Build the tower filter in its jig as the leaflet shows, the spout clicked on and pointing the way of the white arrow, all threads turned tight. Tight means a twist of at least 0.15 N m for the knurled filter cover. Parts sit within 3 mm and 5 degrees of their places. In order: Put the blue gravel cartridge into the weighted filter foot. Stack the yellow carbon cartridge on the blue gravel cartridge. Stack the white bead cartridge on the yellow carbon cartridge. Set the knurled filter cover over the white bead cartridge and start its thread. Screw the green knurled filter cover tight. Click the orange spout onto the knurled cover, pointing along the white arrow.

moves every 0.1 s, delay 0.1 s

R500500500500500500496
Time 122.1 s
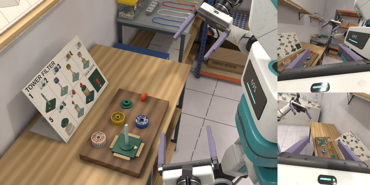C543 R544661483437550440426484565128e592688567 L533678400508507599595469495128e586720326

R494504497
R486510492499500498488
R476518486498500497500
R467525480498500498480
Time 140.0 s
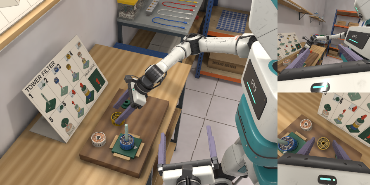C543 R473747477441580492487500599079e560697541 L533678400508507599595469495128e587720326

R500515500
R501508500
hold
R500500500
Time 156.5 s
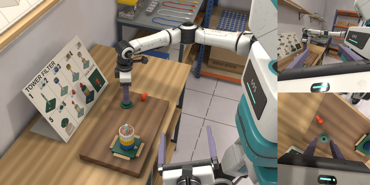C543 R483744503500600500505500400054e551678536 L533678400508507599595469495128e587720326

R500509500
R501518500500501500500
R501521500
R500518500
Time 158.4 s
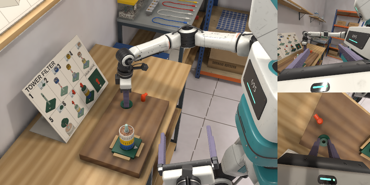C543 R484753503500600500504500400032e551682536 L533678400508507599595469495128e587720326

R500477492500498500500
R500467482500496500500
R501463472500494500500
R502463466500493500500
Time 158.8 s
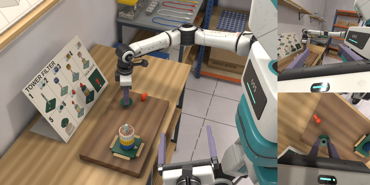C543 R484742497500600500509500400032e549676533 L533678400508507599595469495128e587720326

R502466462500492500500
R501468460500491499500
R501470458500491499500
R501472456500491500500
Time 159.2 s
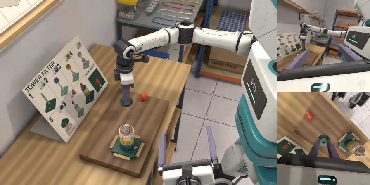C543 R484727480500600500521500402032e543669523 L533678400508507599595469495128e586720326

R502474456499490501500
R502476455499490500500
R501479454500491500500
R501484452500492500500
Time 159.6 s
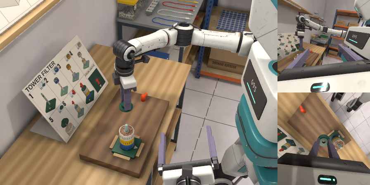C543 R485715460500600500535499406032e539663507 L533678400508507599595469495128e586720326

R501490454500494501500
R501501466500496501500
R500509480500497501500
R500509491499498500500
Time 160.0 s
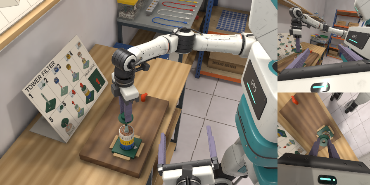C543 R486713443500600500543500410032e539661493 L533678400508507599595469495128e587720326

R500505497
hold
hold
hold
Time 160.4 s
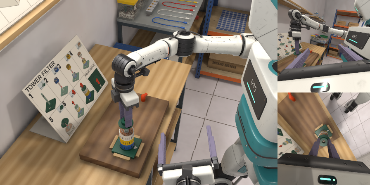C543 R486715442500600500544500410032e539662493 L533678400508507599595469495128e587720326

R500504501
R501509501501499500500
R501511501
R500510500500500500500
R500513500
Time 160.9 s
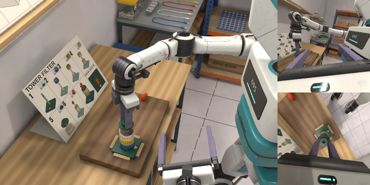C543 R486719442500600500545500411032e539664494 L533678400508507599595469495128e587720326

R500516500
R500513500
R500509500
R500505500
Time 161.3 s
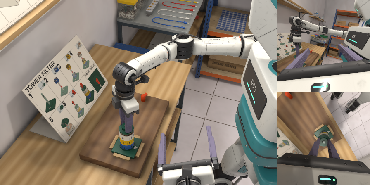C543 R486724442500600500545500411032e538667495 L533678400508507599595469495128e587720326

hold
hold
R500501500500522500500
R500501500500545500500
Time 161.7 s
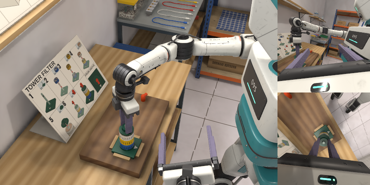C543 R486725442500600500532500405032e538667495 L533678400508507599595469495128e587720326

R500501500500552500500
R500501501500552500500
R500501501500553500500e500505499
R500501501500553500500
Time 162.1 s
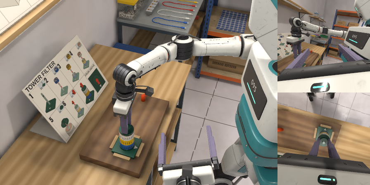C543 R486725442500600500454500411032e538668494 L533678400508507599595469495128e587720326

R500501501500553500500
R500501501500552500500
R500501501500552500500
R500501501500553500500
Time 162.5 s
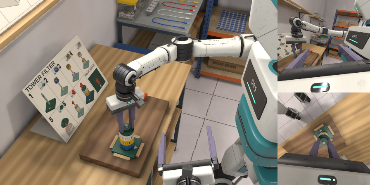C543 R486725442500600500404500471032e539669494 L533678400508507599595469495128e587720326

R500501501500553500500
R500501501500553500500
R500501501500553500500
R500501500500552500500
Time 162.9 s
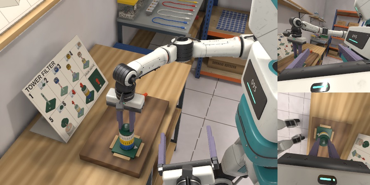C543 R486725442500600500413500550032e539670494 L533678400508507599595469495128e587720326

R500501500500552500500e500506498
R500501500500553500500
R500501500500553500500
R500501500500552500500
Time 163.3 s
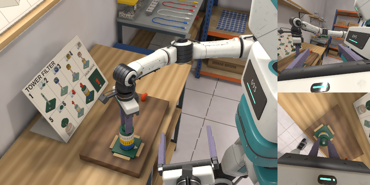C543 R486725442500600500476500597032e539672494 L533678400508507599595469495128e586720326

R500501500500552500500
R500501500500553500500
R500501500500553500500
R500501500500552500500
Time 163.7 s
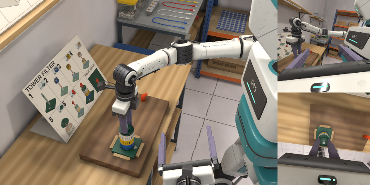C543 R486725442500600500554500584032e539673493 L533678400508507599595469495128e587720326

R500501500500552500500
R500501500500553500500e501507498
R500501500500553500500
R500501500500552500500
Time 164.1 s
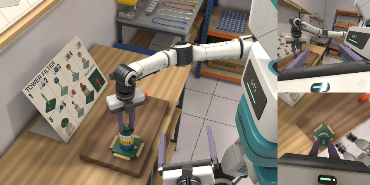C543 R486725442500600500598500520032e539675492 L533678400508507599595469495128e586720326

R500501500500552500500
R500501500500549500500
R500501500500530500500
R500501500500510500500
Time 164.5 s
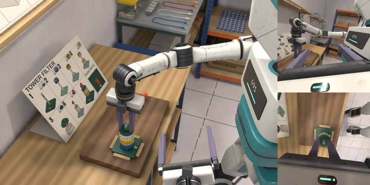C543 R486725442500600500590500456032e539676492 L533678400508507599595469495128e586720326

hold
R500501500500500500500
R500501500500500500513
R500500500
R500500500500496500500
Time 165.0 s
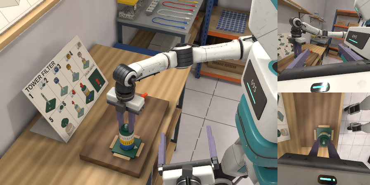C543 R486725442500600500589500454032e539676492 L533678400508507599595469495128e586720326

R500500500500477500500
R500500500500456500500
R500499500500448500500
R500499500500447500500
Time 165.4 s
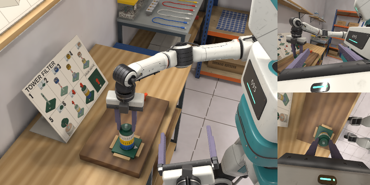C543 R486725442500600500600500507045e539674492 L533678400508507599595469495128e586720326

R500500500500446500500
R500500500500446500500
R499500500500447500500
R499500500500447500500e501500501
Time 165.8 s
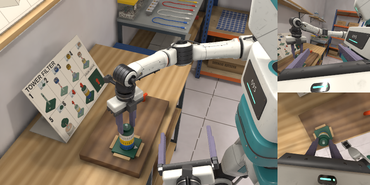C543 R486725442500600501563500578045e539672493 L533678400508507599595469495128e586720326

R500500500500446500500
R501500500500446500500
R500500500500447500500
R500500500500447500500
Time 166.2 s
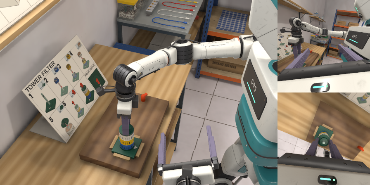C543 R486725442500600501485499599045e539672493 L533678400508507599595469495128e587720326

R500500500499446500500
R499499500499446500500
R500500500500447500500
R500500500501447500500
